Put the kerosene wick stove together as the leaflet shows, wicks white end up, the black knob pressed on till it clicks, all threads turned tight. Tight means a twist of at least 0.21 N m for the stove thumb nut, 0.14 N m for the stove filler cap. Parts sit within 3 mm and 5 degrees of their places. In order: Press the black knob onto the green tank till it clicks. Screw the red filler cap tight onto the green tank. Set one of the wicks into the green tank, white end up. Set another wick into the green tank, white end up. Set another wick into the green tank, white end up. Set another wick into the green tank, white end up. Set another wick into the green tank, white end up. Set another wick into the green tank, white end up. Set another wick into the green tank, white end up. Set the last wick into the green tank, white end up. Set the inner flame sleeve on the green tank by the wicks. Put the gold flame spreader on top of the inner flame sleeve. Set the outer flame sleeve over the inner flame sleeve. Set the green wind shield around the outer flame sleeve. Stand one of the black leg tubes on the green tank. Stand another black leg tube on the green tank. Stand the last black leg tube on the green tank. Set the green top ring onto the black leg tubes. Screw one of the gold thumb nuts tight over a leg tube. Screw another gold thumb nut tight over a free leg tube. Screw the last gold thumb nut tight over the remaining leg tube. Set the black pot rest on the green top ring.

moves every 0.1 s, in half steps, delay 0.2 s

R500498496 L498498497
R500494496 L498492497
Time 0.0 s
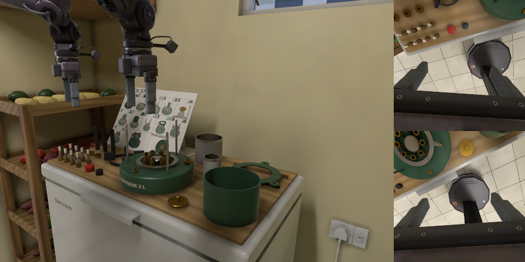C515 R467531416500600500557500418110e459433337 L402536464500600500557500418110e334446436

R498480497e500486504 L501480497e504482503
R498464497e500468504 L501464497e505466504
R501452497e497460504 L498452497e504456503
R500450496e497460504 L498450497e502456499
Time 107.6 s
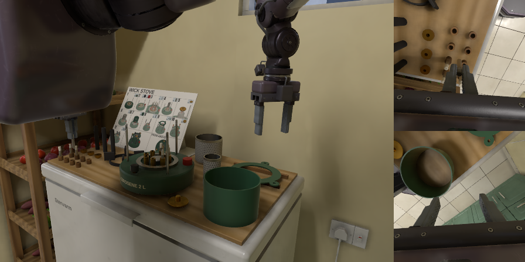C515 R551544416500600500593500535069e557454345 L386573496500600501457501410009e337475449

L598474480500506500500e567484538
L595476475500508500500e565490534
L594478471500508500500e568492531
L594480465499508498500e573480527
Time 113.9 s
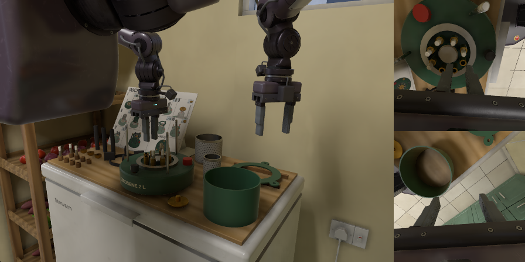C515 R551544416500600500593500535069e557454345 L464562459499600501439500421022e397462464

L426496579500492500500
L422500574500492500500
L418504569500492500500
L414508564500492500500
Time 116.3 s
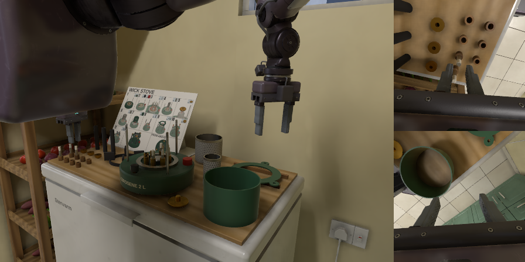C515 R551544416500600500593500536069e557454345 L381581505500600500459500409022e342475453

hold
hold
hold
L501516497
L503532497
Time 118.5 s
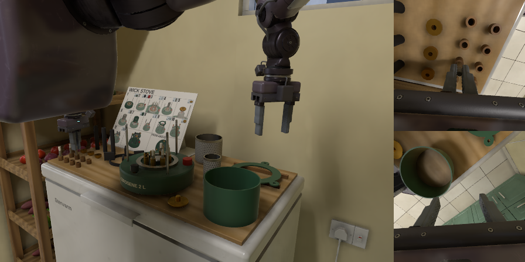C515 R551544416500600500593500536069e557454345 L382589505500600500459500409008e345478455

L499472496
L501454497
L512444493502498499500
L527442487502494499500
L552446475500488500500
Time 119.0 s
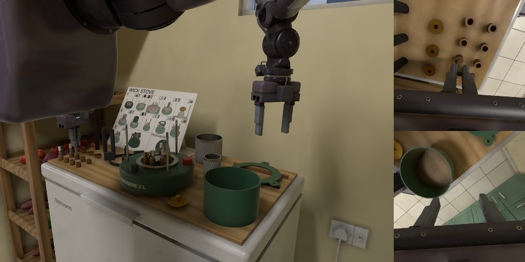C515 R551544416500600500593500536069e557454345 L382584505500600500459500409008e343476454

L575450466498484501500
L588456463498482501500e532482522
L594462460500480500500e540482525
L593468459500480500500e547488526
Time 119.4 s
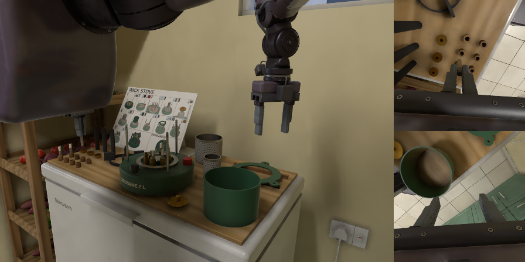C515 R551544416500600500593500535069e557454345 L393572500500600500467500406008e343473454

L593472457500480500500e552492527
L595476458499480498500e560490528
L595478458499480498500e573476527
L595480458500478500500e581480526
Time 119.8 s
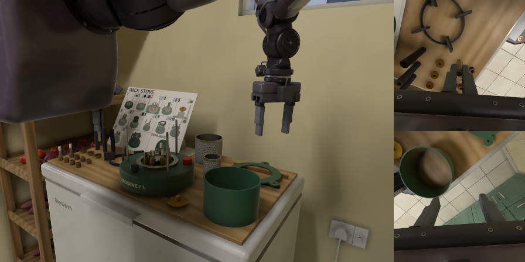C515 R551545416500600500593500535069e557454345 L414565492500600501481501402008e352470459

L595482458498478501500e582480521
L595484458497480499500e588480516
L596486460499480498500e589490512
L595492458500480500500e589496508
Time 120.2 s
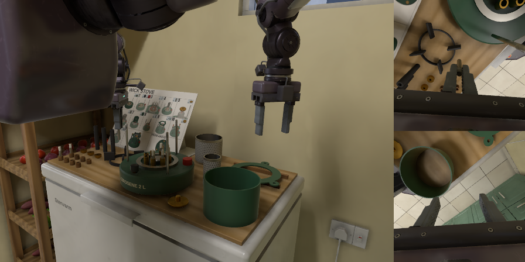C515 R551544416500600500593500536069e557454345 L435561483500600500497500400008e368466464

L591498459500480500500e597492500
L578506464499482498500e580494496
L558514473501486497500
L530524484
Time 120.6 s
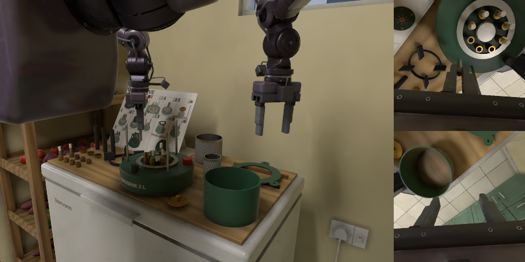C515 R551545416500600500593500535069e557454344 L454559475500600500511500401008e388463465

L507526497
L496518500500500500500
hold
hold
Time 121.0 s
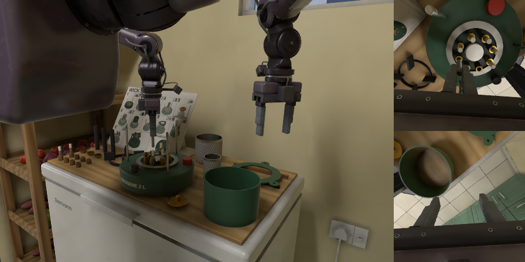C515 R552545416500600500594500535069e557454344 L465563470500600500519500402008e396465465

hold
hold
hold
L494498502
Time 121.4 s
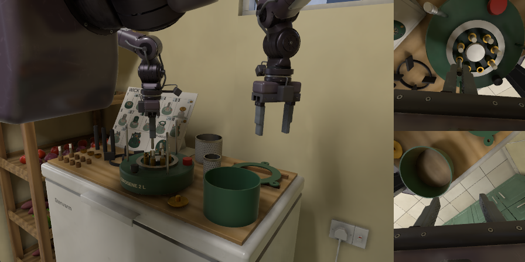C515 R551545416500600500593500536069e557454344 L465564471500600500519500402008e397466465

hold
L496500500
hold
hold
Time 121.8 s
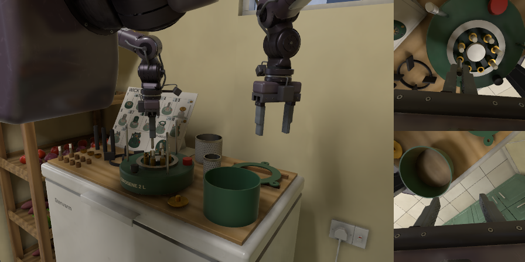C515 R551544416500600500593500535069e557454344 L465564471500600500519500402008e396466465

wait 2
L497500497
L496502495
L496504495498500501500
L497506497
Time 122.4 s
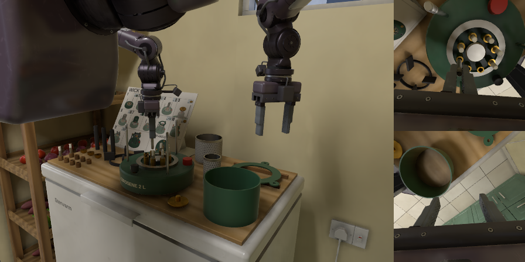C515 R551545416500600500593500535069e557454344 L465565471500600500519500402008e396466465

L497508499
L497510499
L497510499
L497510499
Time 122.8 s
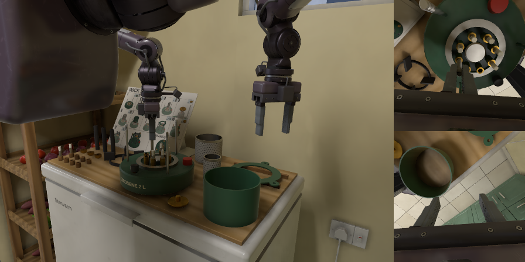C515 R551545416500600500593500536069e557454344 L465567470500600499519499402008e397467465

L497510499
L497510499
L495510498
L495510498
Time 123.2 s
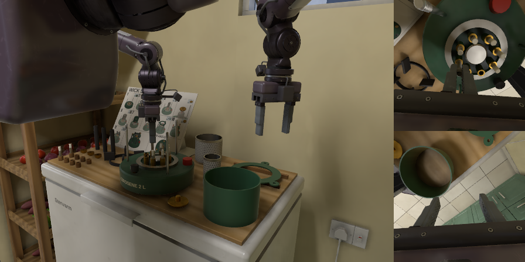C515 R551545416500600500593500536069e557454344 L465569470500600499519499402008e397468465

L497510499
L497510499
L497510499
L497510499
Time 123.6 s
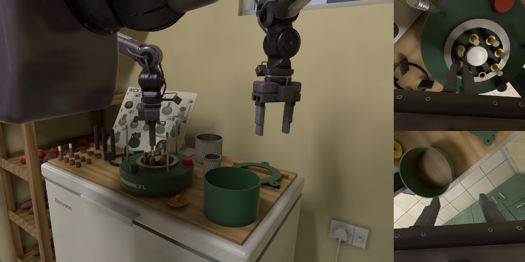C515 R551545416500600500593500535069e557454344 L465572470500600499519499402008e398470465

L497510499
hold
hold
L497500499500500500514
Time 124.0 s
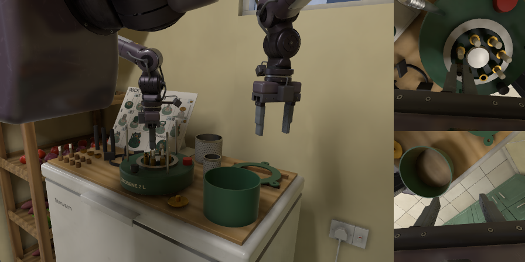C515 R551545416500600500593500536069e557454344 L465574470500600499519499402008e398471465

hold
hold
hold
hold
hold
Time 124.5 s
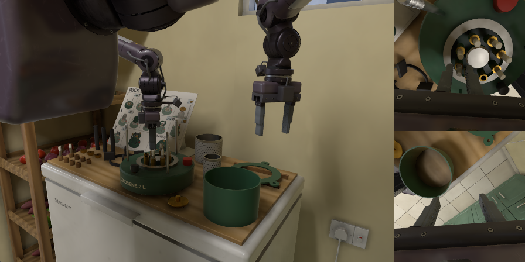C515 R551545416500600500593500536069e557454344 L465574470500600499519499402022e399471465

hold
L497492499
L497474499
L495458498
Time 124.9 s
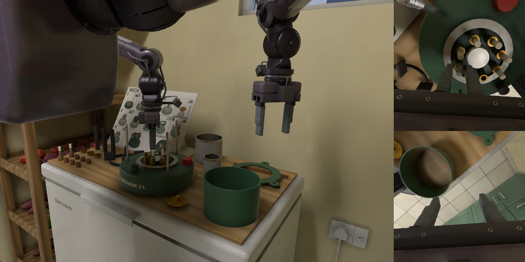C515 R551545416500600500593500536069e557454344 L465574470500600499519499402022e398471465

L486460501500502500500
L473466507500504500500e477476501
L444476516500508500500e451474502
L415482525500514500500
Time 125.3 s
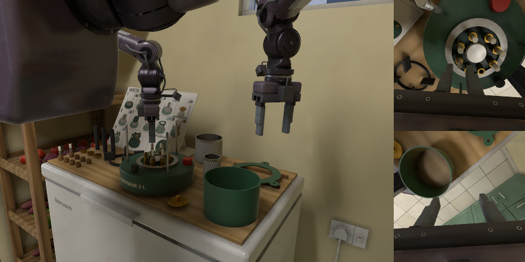C515 R551545416500600500593500536069e557454344 L464567471500600499518500402022e396468465

L402490528500518500500
L398494530500518500500
L398498530500518500500
L398500530500518500500e422492484
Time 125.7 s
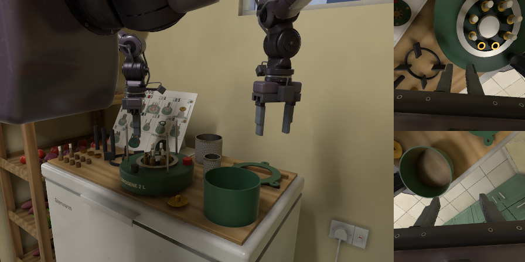C515 R551544416500600500593500536069e557454344 L448563476500600500509500400022e381463465

L398504530500518500500
L400504529500518500500
L400506529500518500500
L398508530501518502500
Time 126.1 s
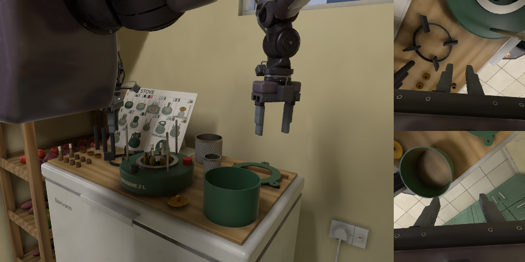C515 R551544416500600500593500536069e557454344 L426563483500600500495500400022e361462461

L398510530501516502500
L400512531500516500500
L402516528500518500500e446530468
L402518528502518499500e456534470
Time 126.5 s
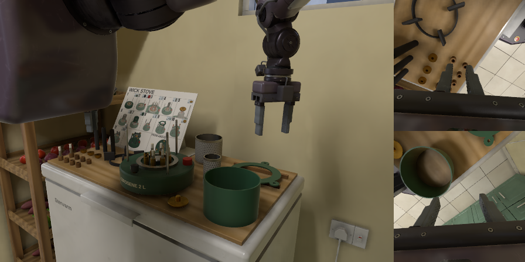C515 R551544416500600500593500536069e557454344 L404565490500600500482500402022e346465455

L402522528501518502500
L406526529501518502500
L415534525500516500500
L432540518502512499500e491522493
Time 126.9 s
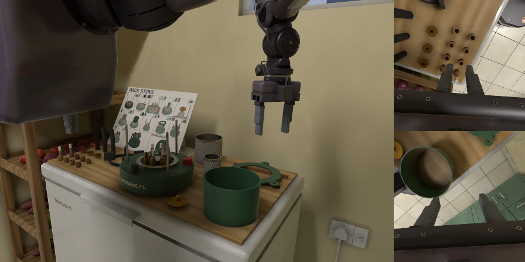C515 R551544416500600500593500536069e557454345 L382570496500600499468500405022e335471447

L459542510503508501500e501526502
L484536502
L499520498
hold
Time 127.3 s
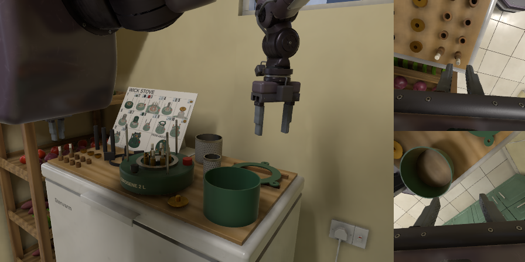C515 R551544416500600500593500535069e557454345 L367577501500600499460500408022e332475445

hold
hold
hold
L499498498
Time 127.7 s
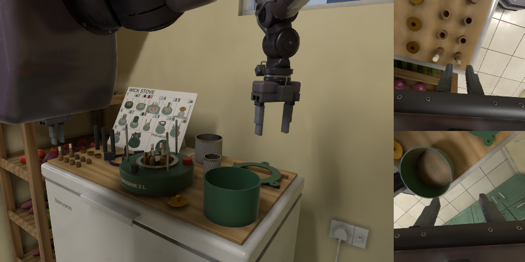C515 R551544416500600500593500536069e557454345 L367581501500600500459500409022e332476445

L501498497
hold
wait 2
L504512499
L504528500
